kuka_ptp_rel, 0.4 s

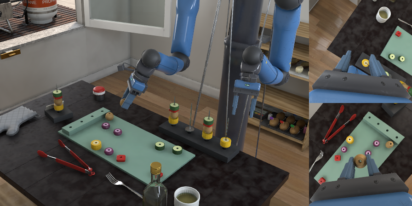R joints -3 6 113 -23 -101 -134, 516 -279 184, 30 -37 -88, -78 -63 0, 36. L joints -12 -12 141 -11 -103 -161, 407 188 226, 46 10 -88, 21 -98 0, 55. Torso joints 710. Base. Camera 1734 533 993, -77 -42 -48, -49 87 2

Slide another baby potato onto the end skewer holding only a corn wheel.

R: PTP_REL {A1 -10.67, A2 -3.90, A3 7.78, A4 1.55, A5 -2.28, A6 -5.52}
R: GRIP(32.3)
L: PTP_REL {A1 10.43, A2 4.71, A3 -4.00, A4 -0.28, A5 -0.92, A6 0.36}
